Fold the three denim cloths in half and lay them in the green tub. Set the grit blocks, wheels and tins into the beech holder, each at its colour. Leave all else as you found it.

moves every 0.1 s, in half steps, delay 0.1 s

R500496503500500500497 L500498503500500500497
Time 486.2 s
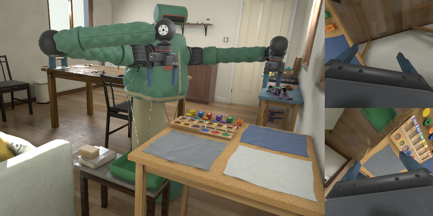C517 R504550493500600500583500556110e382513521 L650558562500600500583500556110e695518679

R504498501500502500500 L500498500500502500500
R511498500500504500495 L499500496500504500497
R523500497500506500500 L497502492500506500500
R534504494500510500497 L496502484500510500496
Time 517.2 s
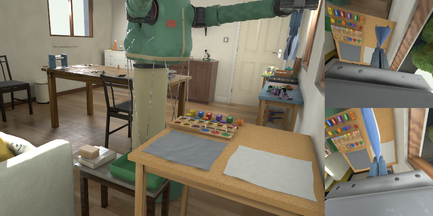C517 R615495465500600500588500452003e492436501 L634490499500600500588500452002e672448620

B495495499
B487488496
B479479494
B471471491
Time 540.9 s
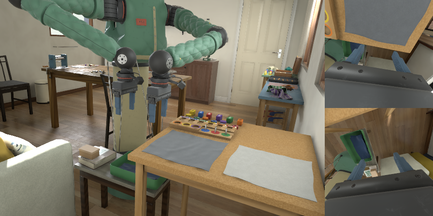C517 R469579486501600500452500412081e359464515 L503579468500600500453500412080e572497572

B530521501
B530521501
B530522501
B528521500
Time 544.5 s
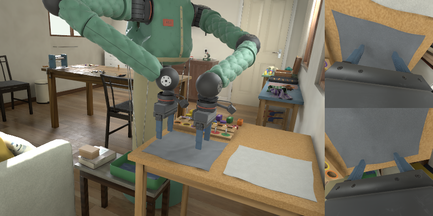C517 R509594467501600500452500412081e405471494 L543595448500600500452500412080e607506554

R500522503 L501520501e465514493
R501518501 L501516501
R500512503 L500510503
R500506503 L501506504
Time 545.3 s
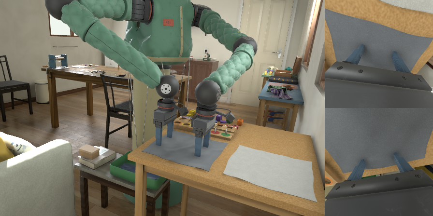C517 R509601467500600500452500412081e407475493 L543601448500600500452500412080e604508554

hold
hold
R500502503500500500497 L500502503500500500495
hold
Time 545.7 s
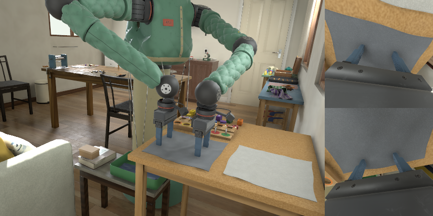C517 R509601467500600500452500412076e407475493 L543601448500600500452500412080e604508554

hold
hold
hold
hold
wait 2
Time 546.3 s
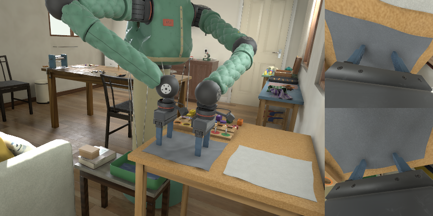C517 R509601467500600500452500412076e407475493 L543601448500600500452500412076e604508554

R500502503500500500495 L501502504500500500495
hold
hold
hold
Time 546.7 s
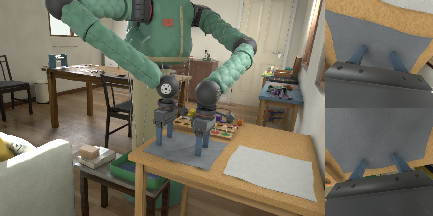C517 R509601467500600500452500412073e407475493 L543601448500600500452500412072e604508554

R500502503499500499494 L501502504500500500495
hold
R500502503500500500500
hold
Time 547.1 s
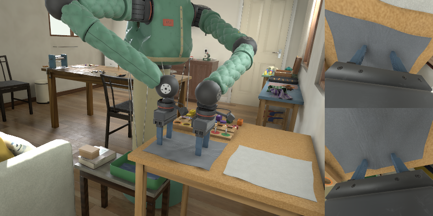C517 R509601467500600500452500412067e407475493 L543601448500600500452500412068e604508554

R500502503500500500496 L500502503500500500495
hold
hold
hold
R500502503500500500494 L500502506500500500496
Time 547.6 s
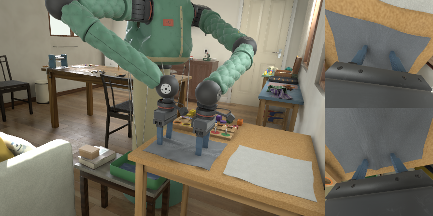C517 R509601467500600500452500412064e407475493 L543601448500600500452500412063e604508554

hold
hold
hold
R499502504500500500496 L501502504500500500495
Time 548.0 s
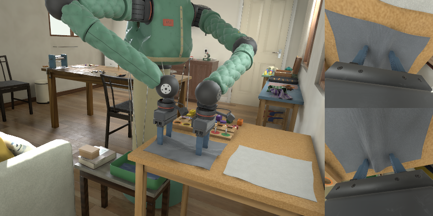C517 R509601467500600500452500412059e407475493 L543601448500600500452500412060e604508554

hold
hold
hold
R500502503500500500494 L500502503500500500495
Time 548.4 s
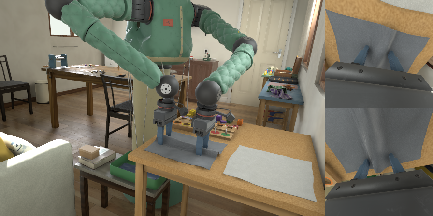C517 R509601467500600500452500412056e407475493 L543601448500600500452500412056e604508554

hold
hold
hold
R499502504500500500495 L500502506500502500495
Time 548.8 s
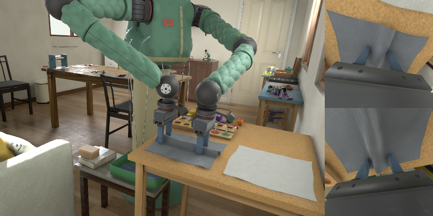C517 R509601467500600500452500412051e407475493 L543601448500600500453500412052e604509554

hold
hold
hold
R500502503500500500495 L500502503500500500495
hold
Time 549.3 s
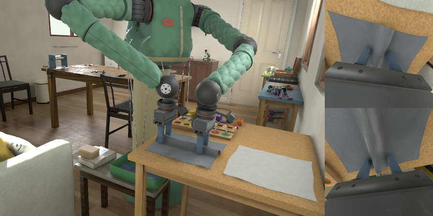C517 R509601467500600500452500412047e407475493 L543601448500600500452500412047e604508554

hold
hold
R499502504500500500495 L500502506500500500496
hold
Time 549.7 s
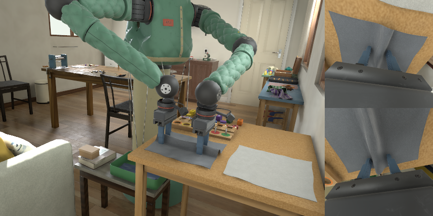C517 R509601467500600500452500412040e407475493 L543601448500600500452500412040e604509554

hold
hold
R500502503500500500495 L500502503500500500495
hold
hold
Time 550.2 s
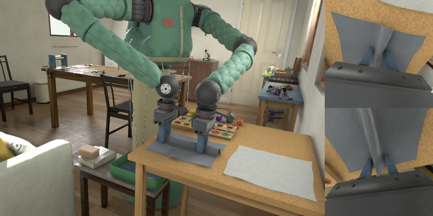C517 R509601467500600500452500412036e407475493 L543601448500600500452500412036e604509554

hold
R500502503500500500495 L500502506500500500495
hold
hold
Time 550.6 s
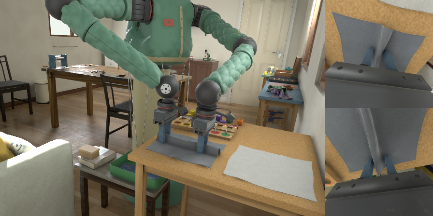C517 R509601467500600500452500412032e407475493 L543601448500600500452500412032e604509554

hold
R499502504500500500495 L500502503500500500496
hold
hold
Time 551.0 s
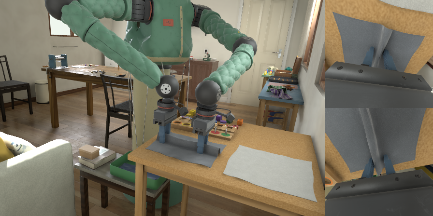C517 R509601467500600500452500412028e407475493 L543601448500600500452500412028e604509554

hold
R500502503500500500495 L501502504500500500495
hold
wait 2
R499502504499500501495 L500502506500500500495
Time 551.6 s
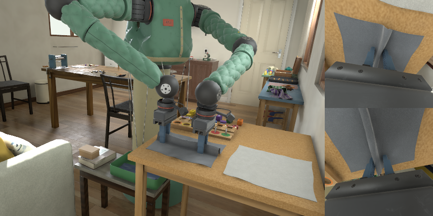C517 R509601467500600500452500412024e407475493 L543601448500600500452500412024e604509554

hold
hold
hold
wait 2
R500496503 L501496504
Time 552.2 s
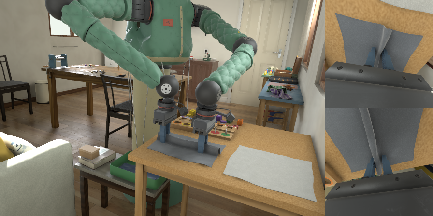C517 R509601467500600500452500412019e407475493 L543601448500600500452500412020e604509554

hold
hold
hold
hold
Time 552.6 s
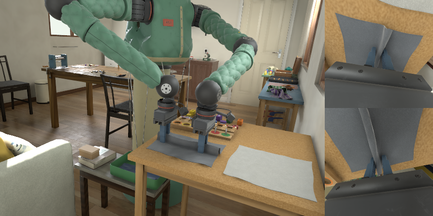C517 R509601467500600500452500412019e407475493 L543600448500600500452500412019e604509554

R500498503500500500495 L500496503500500500495
L500498503
R500500503500500500494 L500500503500500500494
hold
R500500503500500500496 L501500504500500500496
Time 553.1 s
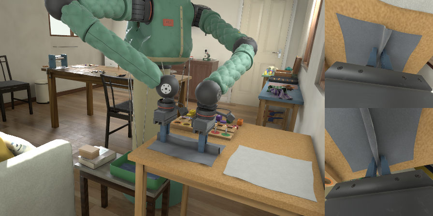C517 R509601467500600500452500412013e407475493 L543601448500600500452500412013e604509554

hold
hold
hold
R501500501499500501497 L500500503500500500497
hold
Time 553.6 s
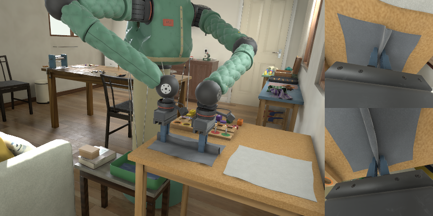C517 R509601467500600500452500412004e407475493 L543601448500600500452500412004e604509554

R500500503500500500503 L500500503500500500504
hold
R500500503499500499495 L500500503500500500495
hold
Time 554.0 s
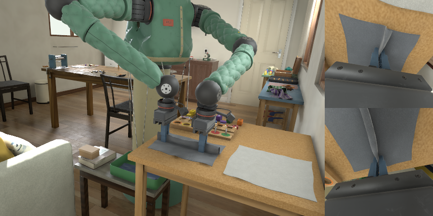C517 R509601467500600500452500412004e407475493 L543601448500600500452500412005e604509554

hold
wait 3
R501496501 L501494504
R501490501 L501488504
R500478503 L500478503
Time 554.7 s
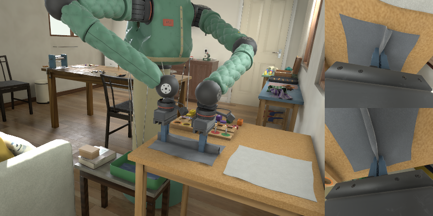C517 R509601467500600500452500412003e407475493 L543600448500600501452500412003e604509554

R500468503 L500468503
R500458503 L500458503
R500454503 L501454504
R500452503 L501452504
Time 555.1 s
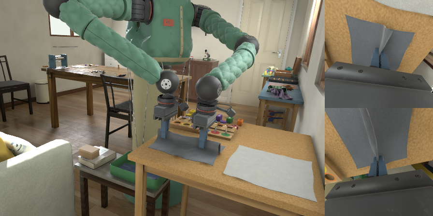C517 R509595467500600500452500412003e404473494 L543595448500600500452500412003e606506554

R501450501e501484499 L500450503
R500450503e503482497 L499450501e489480492
R500450503501500501500 L500448503e490476490
R501450504 L499450504
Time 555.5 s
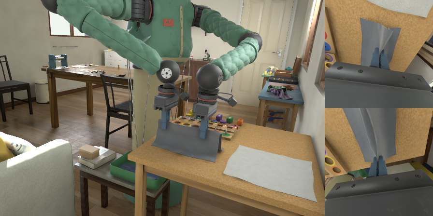C517 R509586467500600499452500412003e402468495 L543586448500600500452500412003e609501554

R503448503 L500448503
R500450503 L500450503
R500450503 L501448504
R500450503 L501450504
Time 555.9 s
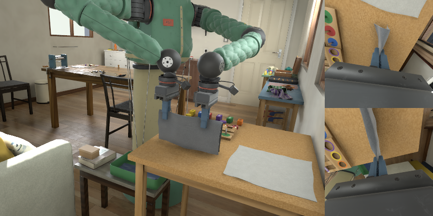C517 R509576467500600500452500412003e399464496 L543576448500600500452500412003e612496553

R500450503 L500450503
R500452503e503484500 L500452503e487480490
R501452501 L500452503
R503458503 L500456503
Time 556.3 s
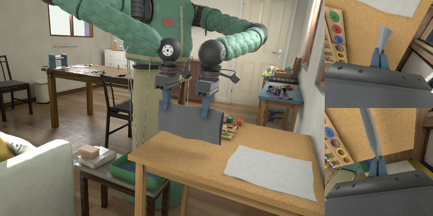C517 R509566467500600500452500412003e396460497 L543566448500600500452500412003e614491553

R501464504 L499464504
R500474503 L500474503
R500482503 L500482503
hold
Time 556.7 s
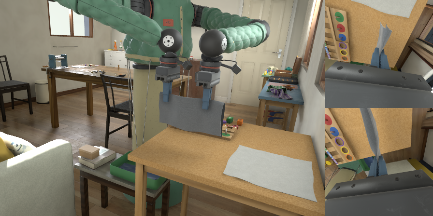C517 R509559467500600500452500412003e395458498 L543559448500600500452500412003e615488552

hold
hold
hold
hold
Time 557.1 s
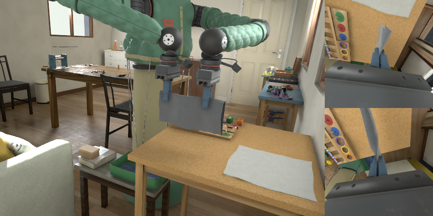C517 R509559467500600500452500412003e395457498 L543558448500600501452500412003e615487552

R501496504
hold
hold
hold
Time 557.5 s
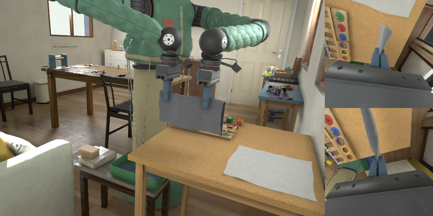C517 R509558467500600500452500412003e395457498 L543558448500600501452500412003e615487552

hold
hold
hold
hold
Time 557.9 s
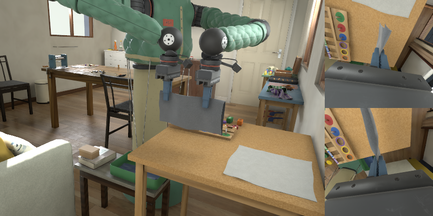C517 R509558467500600500452500412003e395457498 L543558448500600501452500412003e615487552

B496497500
B489491500
B479484501
R494494506499500499500 L494492506 B469477501
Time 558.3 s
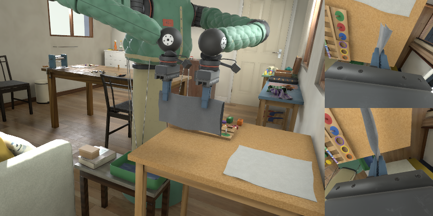C517 R508559467499600500452500412003e392457499 L541559449499600501452500412003e613487553

B461471500
B454465500
B449462500
B447461500
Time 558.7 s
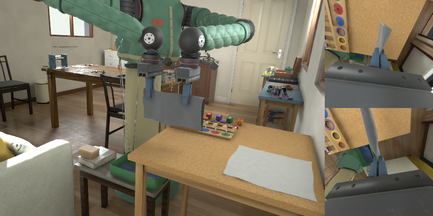C517 R489558476500600500452500412003e374457508 L523558457500600500452500412003e596487561

B445459500
B447460500
B449462500
B454466500
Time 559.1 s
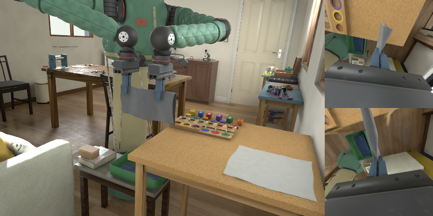C517 R465558488500600500452500412003e351457519 L499558469500600500453500412003e571487573

B461470500
B468476500
B478484500
B489492499
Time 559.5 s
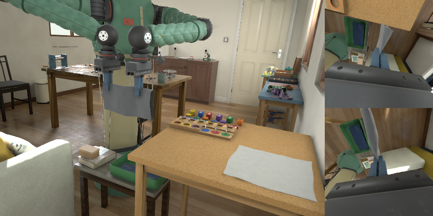C517 R446558497500600500452500412003e333457527 L480558478500600500453500412003e552487582

L507498501499500501500
hold
hold
hold
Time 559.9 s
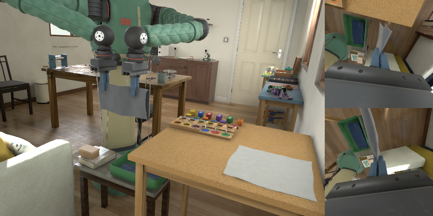C517 R444559498500600500452500412003e330457528 L477559479499600500453500412003e549488584

L493492507
hold
hold
hold
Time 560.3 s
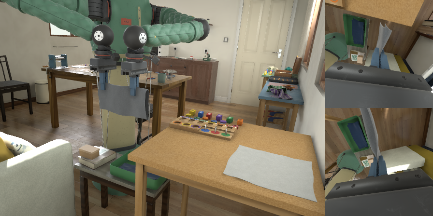C517 R443558498500600500452500412003e328457529 L476558479500600500452500412003e549487584

hold
hold
hold
hold
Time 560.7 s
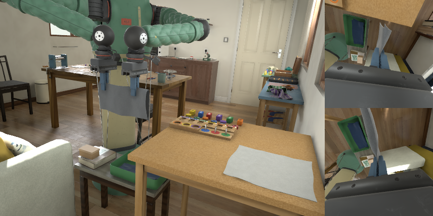C517 R443559498500600500452500412003e329457529 L477559479499600500453500412003e549487584

R500498508 L500498511
R501502516 L503502517
R504508527 L506510528
R506514537 L507514538
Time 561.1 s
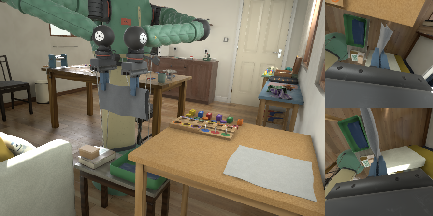C517 R443559499500600500452500412003e329458529 L477559481500600500453500412003e551488584

R506522548500498500500 L507522549
R507528558 L507526558
R509534565 L509534568501498499500
R512540571503498500500e523520489 L512538573e531524522
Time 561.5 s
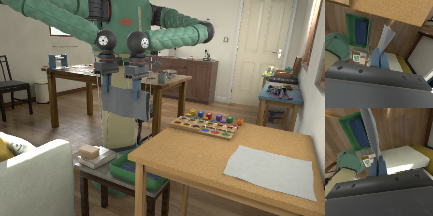C517 R444564508500600500453500412003e329460529 L478564490500600500453500412003e558491588

R515546573e527524484 L516544575
R519550575501498499500e532526484 L519550575503498500500
R520554576501498499500 L520556576
R519556572503498497500 L520558573504500499500
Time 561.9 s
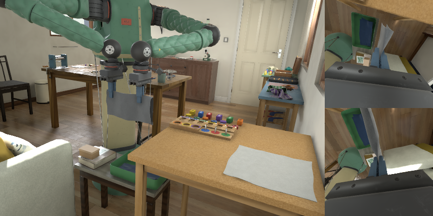C517 R447574522501600501454501411003e333464527 L481573505500600501454501411003e567495595

R522560569504500499500 L523560571504500499500
R523564568504500499500 L523564571504498499500
R527564563506500497500e547546484 L526564565504500499500
R529566562e549546484 L529566562506500497500
